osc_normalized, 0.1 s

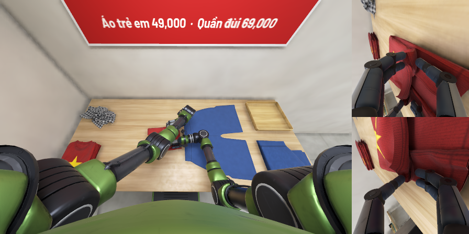R 390 28 838, -10 75 -65, 10 -65 -76, 20, tips 0 -19 146, 12 18 147, -12 18 147. L 542 53 840, -11 81 -57, 8 -57 -82, 19, tips 0 19 146, 12 -17 147, -12 -18 147. Base. Head 0 57. Camera 103 -1 1678, 54 0 -84, 0 -100 0

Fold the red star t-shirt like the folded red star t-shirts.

[0.006, -0.017, 0.014, -0.027, 0.002, 0.000, 0.65, 0.000, -0.014, 0.000, 0.000, 0.019, 0.000, 0.000, 0.017, -0.001, 0.000, -0.017, 0.013, -0.027, 0.002, 0.000, 0.65, 0.000, 0.015, 0.001, 0.000, -0.016, -0.001, 0.000, -0.014, 0.000, 0.000, 0.000, 0.000, 0.000, 0.000]
